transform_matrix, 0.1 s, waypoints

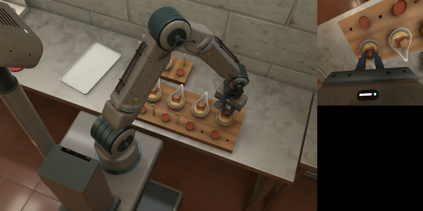R 397 -307 98, 1 -1 -100, 25 97 0, 24. Base. Camera -364 -349 1279, 49 22 -85, 39 -92 -1
matrix: -0.967 0.254 0.006 0.397 0.254 0.967 -0.007 -0.307 -0.008 -0.005 -1.000 0.098; gripper: 0.024
base: 0.000 0.000 0.000

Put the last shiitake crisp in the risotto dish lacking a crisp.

matrix: -0.967 0.254 0.006 0.397 0.254 0.967 -0.006 -0.308 -0.007 -0.004 -1.000 0.090; gripper: 0.022
